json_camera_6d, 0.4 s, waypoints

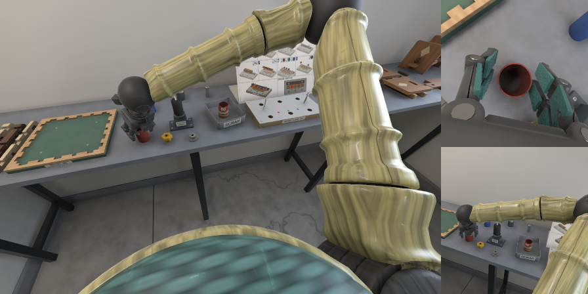R -304 -66 611, -41 28 87, 67 -55 50, 60. Camera 454, 0 -68 -74
{"arm": {"position": [-0.304, -0.066, 0.611], "rotation": [-0.613, -0.789, -0.037, 0.672, -0.546, 0.500], "gripper": 0.060}}

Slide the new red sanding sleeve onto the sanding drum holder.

{"arm": {"position": [-0.304, -0.061, 0.615], "rotation": [-0.613, -0.789, -0.037, 0.673, -0.545, 0.500], "gripper": 0.060}}
